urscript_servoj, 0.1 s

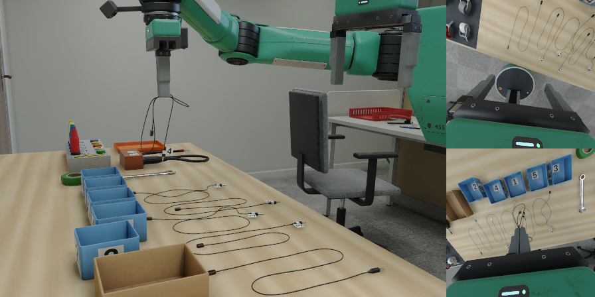R joints 95 37 -77 72 90 -106 51, 705 -286 1041, -1 1 -100, -26 -96 -1, 0. L joints 105 20 -83 102 -74 98 -96, 501 4 1071, 0 0 -100, 0 -100 0, 110. Torso joints 560. Camera 1014 397 1082, -53 -82 -20, -84 54 1
servoj([1.6510, 0.6501, -1.3479, 1.2601, 1.5634, -1.8458, 0.8858]) # right
rq_move(255) # right
servoj([1.8332, 0.3442, -1.4537, 1.7768, -1.2869, 1.7183, -1.6731]) # left
rq_move(0) # left
set_torso([0.560])

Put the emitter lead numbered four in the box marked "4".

servoj([1.6579, 0.5166, -1.3583, 1.0479, 1.5137, -1.8206, 0.7560]) # right
servoj([1.8330, 0.3449, -1.4533, 1.7776, -1.2864, 1.7180, -1.6729]) # left
